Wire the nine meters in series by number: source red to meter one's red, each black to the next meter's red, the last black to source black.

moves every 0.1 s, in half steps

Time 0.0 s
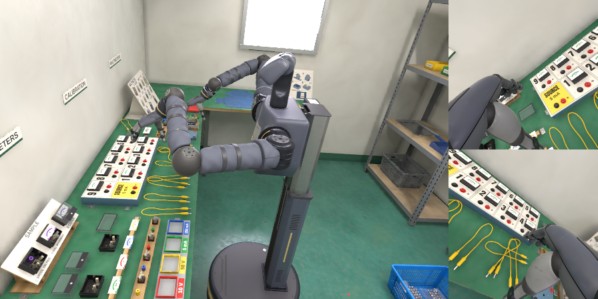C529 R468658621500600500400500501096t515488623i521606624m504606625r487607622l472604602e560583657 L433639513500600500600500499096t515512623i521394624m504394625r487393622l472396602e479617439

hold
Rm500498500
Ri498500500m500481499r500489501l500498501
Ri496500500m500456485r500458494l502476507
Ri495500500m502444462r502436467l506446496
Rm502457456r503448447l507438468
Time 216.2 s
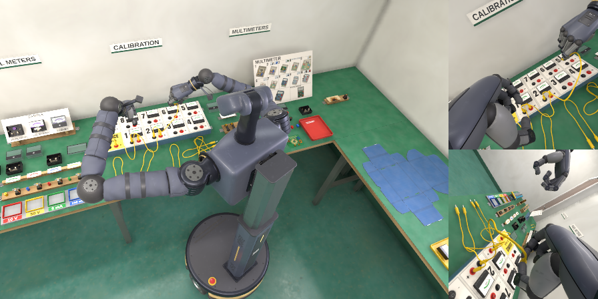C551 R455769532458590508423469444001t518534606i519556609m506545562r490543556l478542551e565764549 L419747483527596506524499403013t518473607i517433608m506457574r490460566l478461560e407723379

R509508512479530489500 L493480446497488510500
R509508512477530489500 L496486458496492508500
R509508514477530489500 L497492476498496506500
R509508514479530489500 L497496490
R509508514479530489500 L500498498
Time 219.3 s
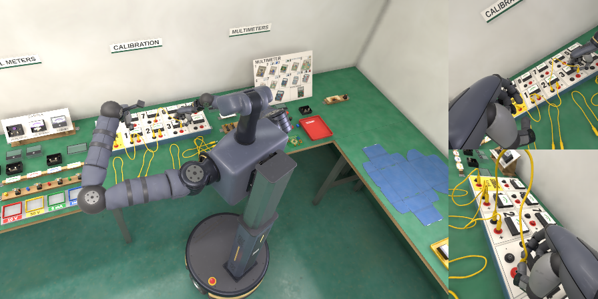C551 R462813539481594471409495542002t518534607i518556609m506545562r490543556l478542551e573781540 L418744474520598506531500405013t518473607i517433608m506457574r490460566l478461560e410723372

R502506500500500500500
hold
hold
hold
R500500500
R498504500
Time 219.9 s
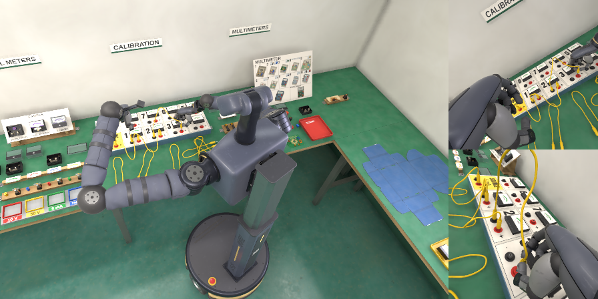C551 R462814539481594471409495542002t518534607i519556609m506545562r490543556l478542551e573781540 L418744474520598506531500405013t518473607i517433608m506457574r490460566l478461560e410723372

R498508500t499508496i503487491
R500508500
R500508500
R500508500
R502512500t499510495i503487490
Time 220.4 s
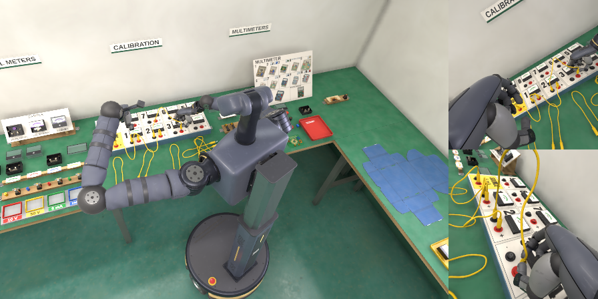C551 R462816539481594471409494542002t518534607i519556608m506545562r490543556l478542551e573782539 L418743473520598506531500405013t518473607i517433608m506457574r490460566l478461560e410723372

R502514500t499512494i503485489
Rt500514492i504483488
R500514502t500517490i504482486
Rt501519489i504480485
R502516502t502521487i505478483
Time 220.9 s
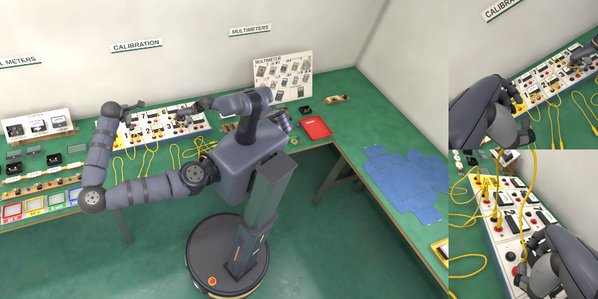C551 R462816539481594471409494542002t517534607i519556608m506545562r490543556l478542551e573782539 L418743473520598506531500405013t518473607i517433608m506457574r490460566l478461560e410723372

hold
Ri505479483
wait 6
R500512502
R502510502
hold
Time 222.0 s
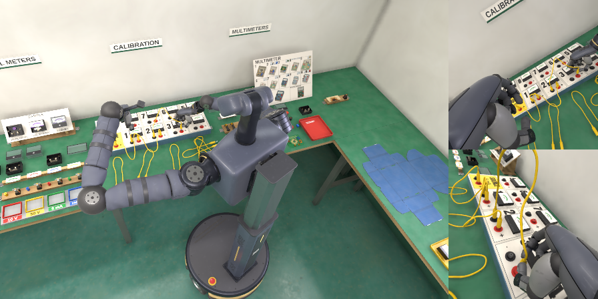C551 R462816539481594471409494542002t517534607i519556608m506545562r490543556l478542551e573782539 L418743473520598506531500405013t518473607i517433608m506457574r490460566l478461560e410723372

R502506500
hold
R502506498
R498504498
R496504500
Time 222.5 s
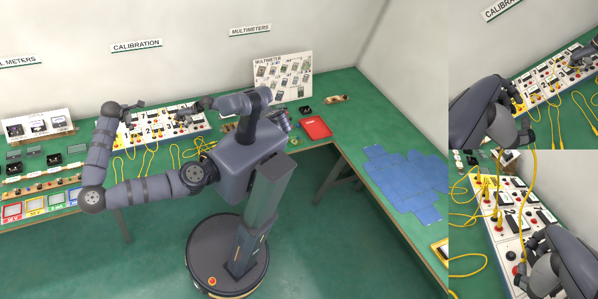C551 R462816539481594471409495542002t517533607i519555608m506545562r490543556l478542551e573782539 L418743474520598506531500405013t518473607i517433608m506457574r490460566l478461560e410723372

R498502502
R498500502
R498502502
R498504502t501520487i504480485
R500506502t500516491i503484489m500501499r500501499l500500499
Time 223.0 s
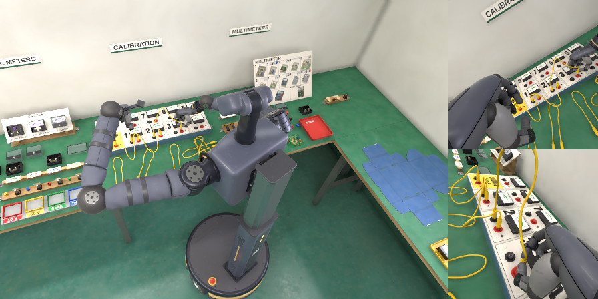C551 R461816539481594471409495542002t517534607i519555608m506545562r490543556l478542551e572782539 L418744474520598506531500405013t518473607i517433608m506457574r490460566l478461560e410723372

R502506498t500511493i503487492l500501499
R502506496t500509495i502489493
R500506498
R500508500m500499501l501499501
R502512500
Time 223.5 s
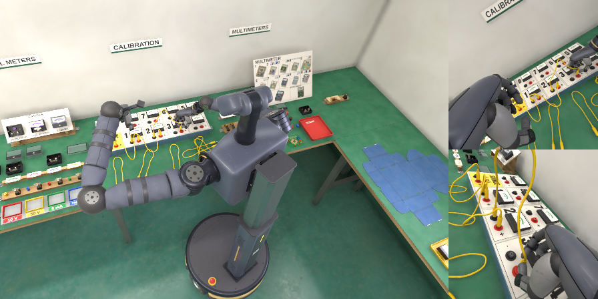C551 R461818539481594471409495542002t516534607i519556608m506546562r490543555l478543550e572783539 L418744474520598506531500405013t518473607i517433608m506457574r490460566l478461560e410723372

R502514500
R502516500t501512493i503487492
R502518500t501514491i503485490
R502518502500500498500t502516490i504483489
R502518502t502519488i504481487
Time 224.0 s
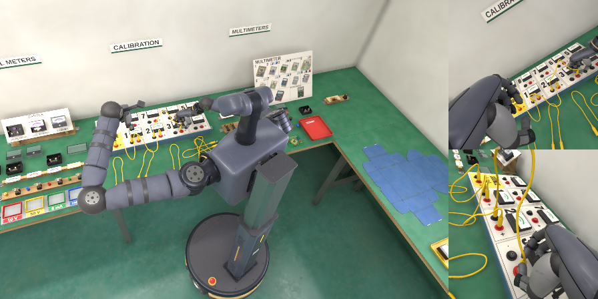C551 R461818539480594472409494541002t517533607i519556607m506545562r490543555l478542551e573783539 L418743473519598506531500405013t518473607i517433608m506457574r490460566l478461560e410723372

R502518502502500498500t502521487i504480486
Rt502522486i504479485
R502518502i504479485
R498502502500500500500
hold
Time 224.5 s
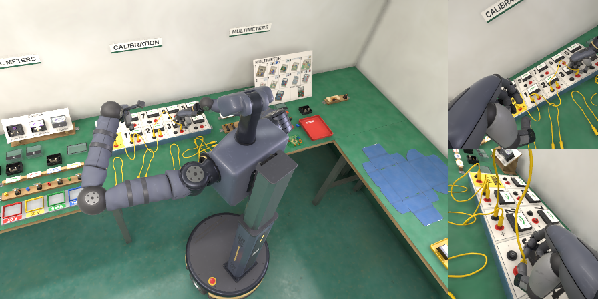C551 R461818539480594473409493541002t517534607i519555608m506545562r490543555l478542551e573783538 L418743473520598506531500405013t518473607i517433608m506457574r490460566l478461560e410723372

hold
hold
hold
hold
hold
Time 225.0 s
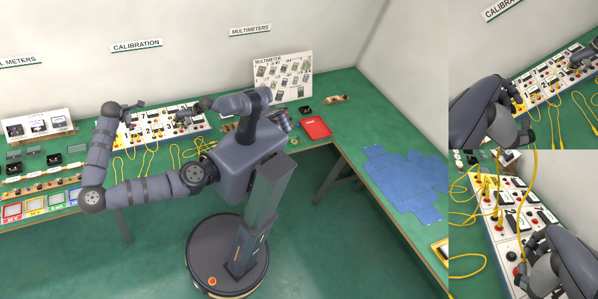C551 R461818539480594473409493541001t517534607i519556608m506545562r490543555l478542551e573783539 L418743473520598506531500405013t518473607i517433608m506457574r490460566l478461560e410723372

R500508502
R502514502
R502518502
R502520502
R502522502
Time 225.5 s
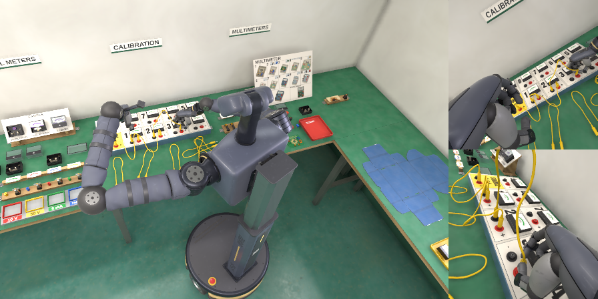C551 R461818539479594473409492541001t517534607i519556608m506545562r490543555l478542551e573783538 L418743473519598507531500405013t518473607i517433608m506457574r490460566l478461560e410723372

R502524504
hold
Rt503522485
R502524504
hold
